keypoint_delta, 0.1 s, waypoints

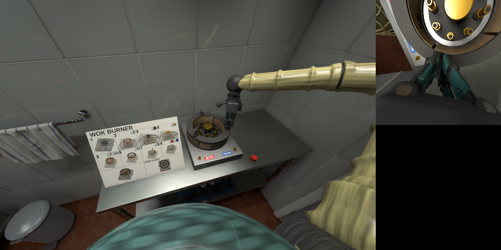R 239 501 539, 3 99 -15, 26 14 95, 9. Base. Camera 679, 0 69 72, 100 0 0

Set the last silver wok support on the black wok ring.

R502503491499504526494499509 B500500500
